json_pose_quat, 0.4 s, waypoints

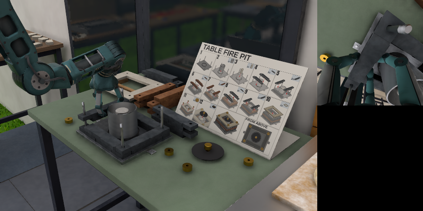R 447 30 64, 0 0 -100, -10 -99 0, 38, tips 0 -35 153, 20 12 149, -20 12 150. Base. Camera -227 -825 603, 67 60 -44, 66 -75 -2
{"arm": {"position": [0.447, 0.030, 0.064], "rotation": [0.000, 0.999, -0.051, 0.000], "gripper": 0.038, "thumb": [0.000, -0.035, 0.153], "index": [0.020, 0.012, 0.149], "middle": [-0.020, 0.012, 0.150]}, "base": [0.000, 0.000, 0.000]}

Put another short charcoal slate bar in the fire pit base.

{"arm": {"position": [0.447, 0.032, 0.031], "rotation": [0.000, 0.999, -0.051, 0.002], "gripper": 0.024, "thumb": [0.000, -0.023, 0.149], "index": [0.013, 0.008, 0.147], "middle": [-0.013, 0.008, 0.147]}}
